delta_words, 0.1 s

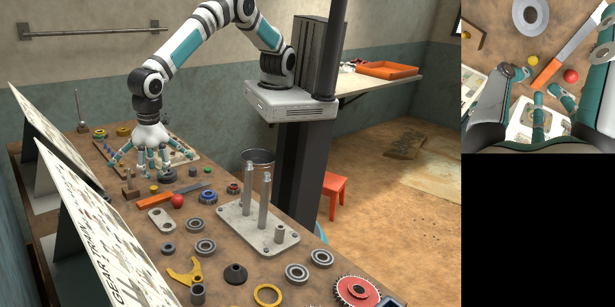R -206 479 831, 0 100 1, 32 1 -95, 39, tips 0 -27 147, 113 -36 129, 16 22 147, -16 22 147, -113 -36 129. Base. Camera 572, 2 45 89, 100 -4 0

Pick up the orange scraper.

R left 13 down 19 near 45 tipaway 0 open 1i500500500m501500500r499500500l500500500
